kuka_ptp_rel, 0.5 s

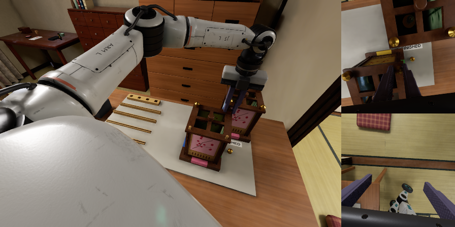R joints 154 58 -137 56 -72 115 -126, 400 -570 501, 0 0 -100, -91 -41 0, 128. L joints 101 26 -107 66 -76 84 65, 580 195 241, 0 0 -100, 46 -89 0, 21. Torso joints 391. Base. Head 46 45. Camera 125 59 623, 49 52 -70, 73 -69 0

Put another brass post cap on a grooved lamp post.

R: PTP_REL {A1 0.26, A2 0.19, A3 -0.02, A4 0.21, A5 -0.10, A6 0.08, A7 0.04}
L: PTP_REL {A1 1.41, A2 0.29, A3 0.64, A4 0.33, A5 0.57, A6 1.41, A7 0.10}
L: GRIP(33.0)
